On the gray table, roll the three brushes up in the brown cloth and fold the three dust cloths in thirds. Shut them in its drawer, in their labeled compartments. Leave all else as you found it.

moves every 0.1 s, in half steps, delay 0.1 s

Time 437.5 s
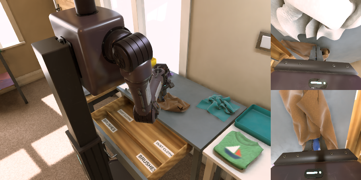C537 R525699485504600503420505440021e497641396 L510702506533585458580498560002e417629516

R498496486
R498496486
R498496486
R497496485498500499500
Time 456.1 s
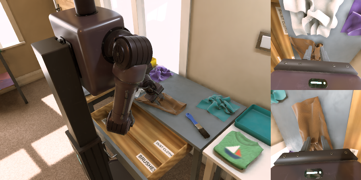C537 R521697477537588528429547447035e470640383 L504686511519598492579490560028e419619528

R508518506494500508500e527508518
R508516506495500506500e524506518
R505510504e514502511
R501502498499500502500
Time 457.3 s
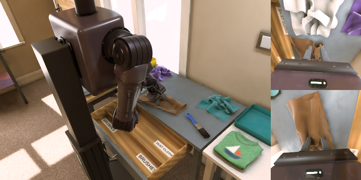C537 R523701479532592524427540445035e475641387 L504686511519598492579490560028e419619528

hold
R500498497500500500496
hold
R500498500503500500496
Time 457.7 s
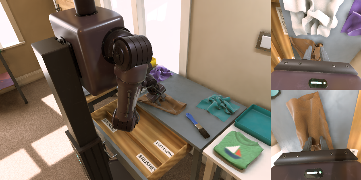C537 R523701479532592524427540445027e475641387 L504686511519598492579490560028e419619528

hold
R500500497500500500496
hold
R500498497500500500496
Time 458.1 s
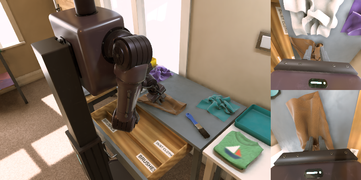C537 R523701479532592524427540445019e475641387 L504686511519598492579490560028e419619528

hold
R500498497500498500496
hold
R500500497500500500497
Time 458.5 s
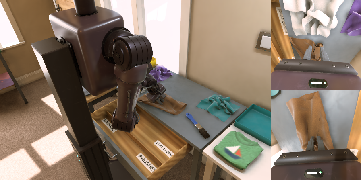C537 R523701479532592525427540444011e475641387 L504686511519598492579490560028e419619528

hold
R500498500500500500497
hold
hold
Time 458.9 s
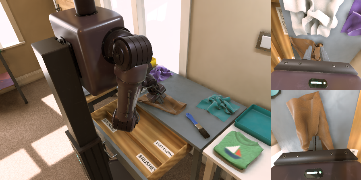C537 R523701479532592524427540444002e475641387 L504686511519598492579490560028e419619528

hold
R500500497500500500497
hold
R500498497
R500498497503500500505
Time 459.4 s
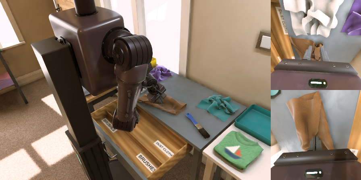C537 R523701479532592524427540444001e475641388 L504686511519598492579490560028e419619528

hold
R500498497500500500500
R500498497
hold
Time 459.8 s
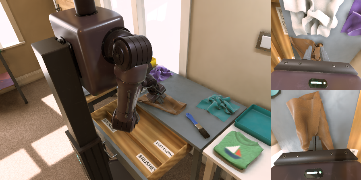C537 R523701479532592525427540444002e475641387 L504686511519598492579490560028e419619528

hold
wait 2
R501490498499502502500
R503482500496502505500
R502480501495500506500
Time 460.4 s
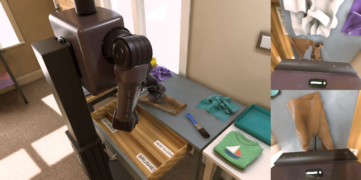C537 R523700479531592524426539445002e476641388 L504685511519598492579490560028e419619528

R502480501494500508500
R504476501494500508500
R508472503494500508500
R512470504493500510500
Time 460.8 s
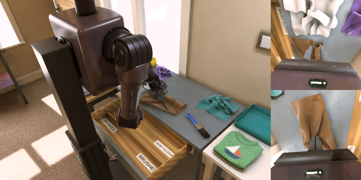C537 R524695480526595520425532443002e483642393 L504686511519598492579490560028e419619528

R512472504493500510500e571500526
R507482500e553500513
Re521498506
hold
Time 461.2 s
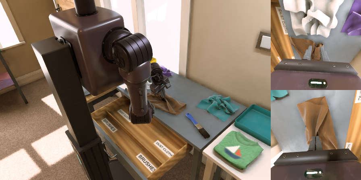C537 R526691481521596516423527442002e492642396 L504686511519598492579490560028e419619528

hold
hold
R501500498e517500491
Re533500480
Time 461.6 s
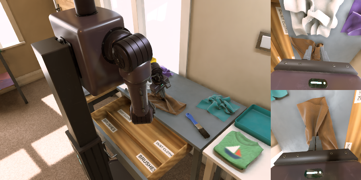C537 R526690481521596516423526442002e494642395 L504686511519598492579490560028e419619528

R502498497500500500500e532500474
Re534498468
Re521500473
Re510500477
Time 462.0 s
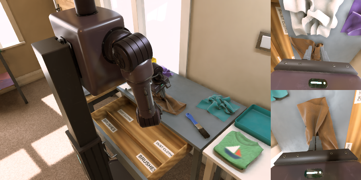C537 R526691481521596515423526442002e500642390 L504685511519598492579490560028e419619528

Re510500480
Re506500482
Re505500484
hold
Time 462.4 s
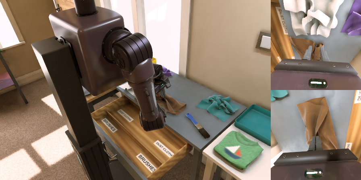C537 R526691481521596515423526442002e503642386 L504686511519598492579490560028e419619528

Re503500490
hold
Re503498492
hold
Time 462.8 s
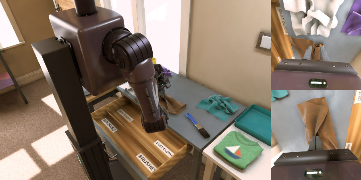C537 R526690481521596516423526442002e505641382 L504686511519598492579490560028e419619528

R509484502
R517464508
R521454511
R525454514501500498500
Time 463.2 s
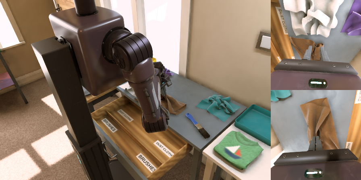C537 R528687482521596516423526442002e505641383 L504686511519598492579490560028e419619528

R529460517502500497500
R535470520502500497500
R537476521502500497500
R539478522504500495500
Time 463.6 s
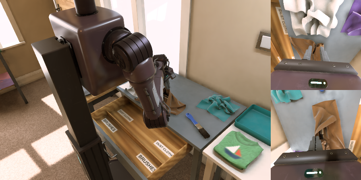C537 R535679486523596517424528442002e507641388 L504686511519598492579490560028e419619528

R539488525501500498500
R543504530
R543510533498500503500
R544512531498500503500
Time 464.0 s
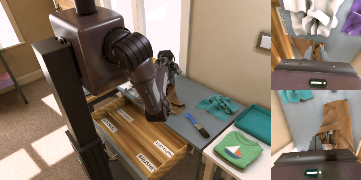C537 R545677493523596517424529442002e509639399 L504686511519598492579490560028e419619528

R539520528498500503500
R535532524498500503500e513486543
R533536523498500506500e516482542
R532536524498500506500e516480545
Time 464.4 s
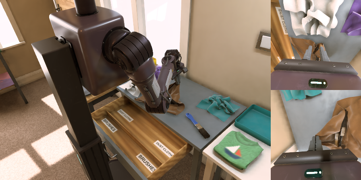C537 R553682499521597515423525441002e510637406 L504686511519598492579490560028e419619528

R525536519498500506500
R519536512496500505500
R516534509496500505500
R517532508496500505500
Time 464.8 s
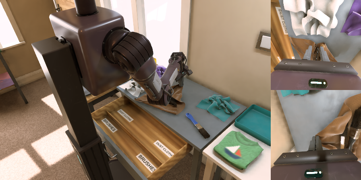C537 R558691504516598512422520441002e513633414 L504686511519598492579490560028e419619528

R510522503
hold
R500498497
hold
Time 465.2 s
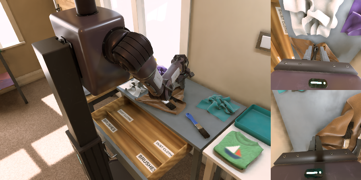C537 R561696505514599510422517440002e515630418 L504686511519598492579490560028e419619528

hold
hold
hold
R501508498499500502500
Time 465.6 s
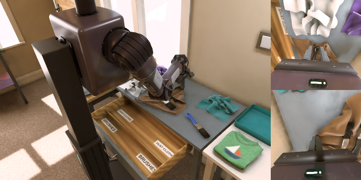C537 R561696505514598510422517440002e515630418 L504686511519598492579490560028e419619528

R503520500498502503500
R504524501499502504500
R503522502499500504500
R500512500
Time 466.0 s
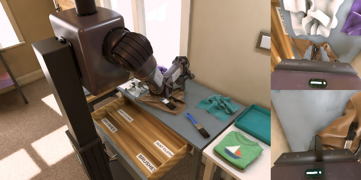C537 R562701506511599509421514441002e516628421 L504686511519598492579490560028e419619528

hold
hold
hold
hold
